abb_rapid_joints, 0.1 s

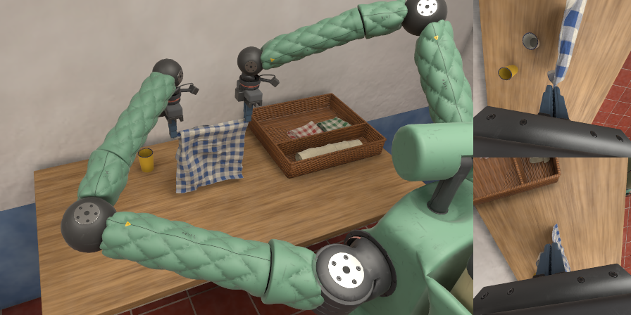R joints 138 10 -129 96 -41 66 155, 730 81 283, 0 1 -100, -99 13 0, 2. L joints 105 56 -87 101 102 -103 130, 761 343 281, -1 0 -100, -99 11 1, 2. Torso joints 537. Base. Camera -225 696 1019, 67 -40 -63, -49 -87 4
T_ROB_R: MoveAbsJ [138.4,9.9,-129.4,96.1,-40.6,65.8,155.1], vmax, fine, tool0;
T_ROB_R: g_MoveTo 1.7;
T_ROB_L: MoveAbsJ [105.3,55.8,-87.3,101.2,101.7,-103.3,130.4], vmax, fine, tool0;
T_ROB_L: g_MoveTo 2.0;
Set_torso [537.0];
Set_base [0.0,0.0,0.0];

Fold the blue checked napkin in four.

T_ROB_R: MoveAbsJ [138.6,9.7,-130.2,100.2,-41.8,62.4,157.4], vmax, fine, tool0;
T_ROB_R: g_MoveTo 1.6;
T_ROB_L: MoveAbsJ [104.4,58.4,-88.4,105.6,100.9,-101.3,131.7], vmax, fine, tool0;
T_ROB_L: g_MoveTo 0.9;
Set_torso [538.5];
Set_base [0.1,0.0,0.0];
